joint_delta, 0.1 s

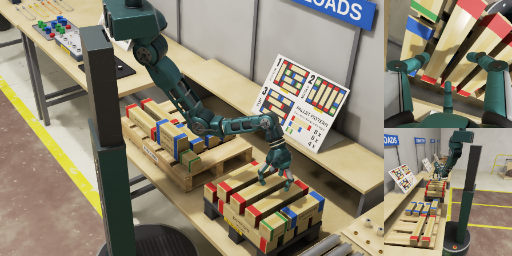R joints 41 31 80 -21 -76 -149, 451 -374 296, 1 -1 -100, -28 96 -2, 84, tips 0 -50 153, 44 25 152, -44 25 152. Torso joints 742. Base. Camera -315 -1627 1520, 27 78 -56, 95 -33 -1

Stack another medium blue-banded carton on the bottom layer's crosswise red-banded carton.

R500499494500506502499t500501500i500500500m500500500 T525 B500500500
